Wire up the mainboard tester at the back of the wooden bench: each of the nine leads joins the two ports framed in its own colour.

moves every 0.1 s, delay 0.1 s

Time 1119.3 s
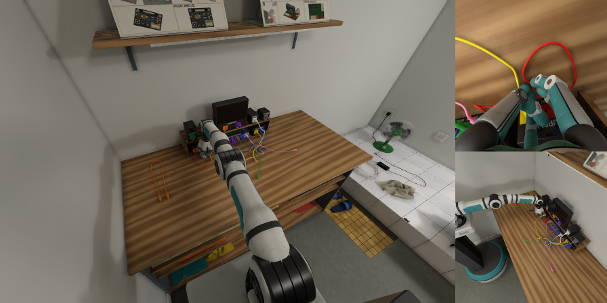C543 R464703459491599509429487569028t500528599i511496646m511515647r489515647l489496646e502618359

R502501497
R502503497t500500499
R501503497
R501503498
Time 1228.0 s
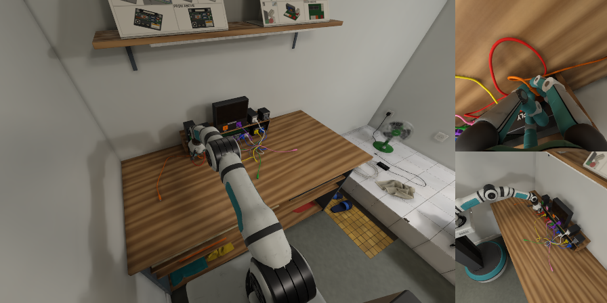C543 R449700459485594532459465584026t500528600i510496648m512513648r488513647l490496648e496600354

R502497501i490504495m491497496r503500499l509504495
R501497500i489506494m490497495l511506494
R500498500501500501500
R499498500502500501500
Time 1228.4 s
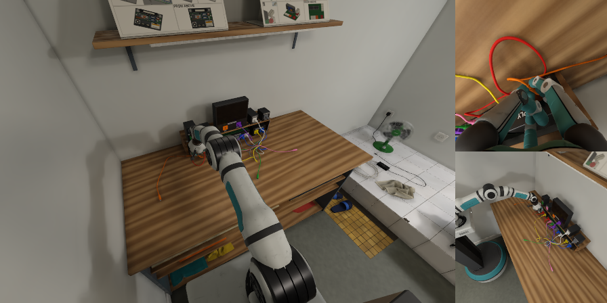C543 R450699460484593533459464584025t500528600i508496648m510512647r488514647l490496648e496598354

R500498501i500503498m500501499l505502496
R500499501501500501500i500504497m500502499r503500499l508503494
R501500502501500501500i502504497m501503499l509504493
R501499501i498506495m499503499l511506491
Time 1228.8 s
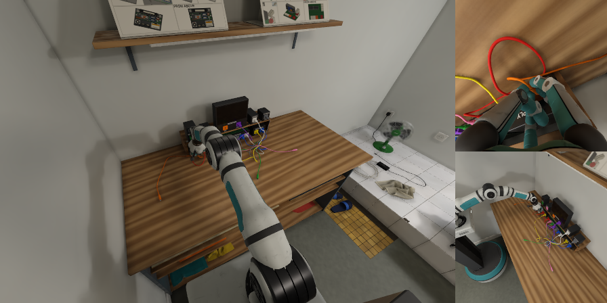C543 R449699460484592534459462583026t500528600i510496648m511513646r488514647l490496647e496598353

Ri495507495m497503500l511508492
R500499501501500500500i491507496m494502501r501500499l510509493
hold
hold
